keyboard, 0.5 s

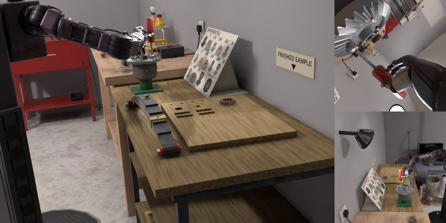R -102 234 1942, 69 -11 72, -72 -1 69, 21, tips 15 22 105, 22 56 106, 4 56 106, -9 36 47, -19 36 42. Base. Camera 514, -2 31 95, 100 7 0

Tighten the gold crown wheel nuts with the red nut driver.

> d1 r18 q1 x14 thumb -3 -17 14 index 1 7 3 middle 0 4 2
